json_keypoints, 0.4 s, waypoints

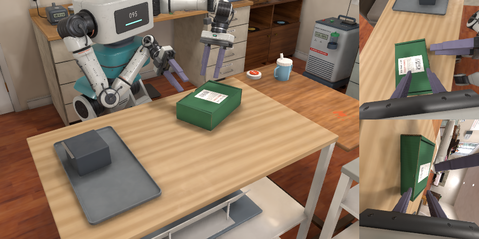R 435 -40 111, 87 -26 -42, 43 0 90, 48. L 510 47 143, 6 -43 -90, -100 -3 -5, 50. Base. Camera 1142 -991 695, -51 67 -54, 80 60 -1
{"right": {"points": [331.1, -9.1, 160.7, 420.6, -40.5, 79.7, 450.3, -40.5, 141.4]}, "left": {"points": [503.1, 97.9, 251.6, 475.0, 45.8, 141.5, 545.3, 47.6, 145.2]}, "base": [0.0, 0.0, 0.000]}

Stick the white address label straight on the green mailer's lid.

{"right": {"points": [327.3, -25.2, 204.0, 416.1, -58.0, 122.4, 446.5, -57.6, 185.4]}, "left": {"points": [514.8, 190.1, 290.1, 479.7, 112.7, 194.2, 569.4, 117.4, 199.9]}, "base": [0.1, 0.0, 0.001]}
